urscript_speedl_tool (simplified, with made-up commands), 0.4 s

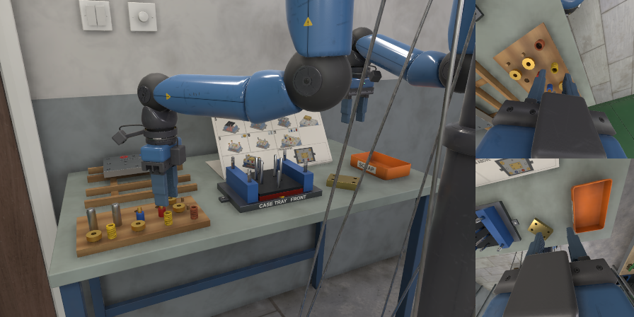R 353 199 988, 0 100 0, 92 0 39, 47. L -159 298 649, 0 100 0, -25 0 -97, 36. Base. Camera 384, 0 31 95, 100 1 0

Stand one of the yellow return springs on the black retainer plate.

right: speedl(in_tool([0.000, 0.000, 0.000, 0.00, 0.00, 0.00]), a=5)
right: rq_move(129)
left: speedl(in_tool([-0.002, 0.000, 0.105, 0.00, -0.03, 0.00]), a=5)
left: rq_move(228)
set_base([0.000, 0.000, 0.000])
